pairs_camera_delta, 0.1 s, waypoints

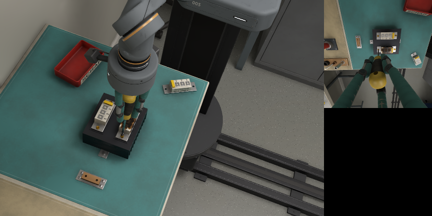R -84 8 1039, -14 53 84, -37 -81 45, 28. Base. Camera 1915, 14 -54 -83

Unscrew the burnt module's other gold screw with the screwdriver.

position x=+0 y=+1 z=+1 rotation rx=+0.0 ry=-0.2 rz=-0.2 grip=-8 | base forward=+0 left=+1 turn_left=+0.0
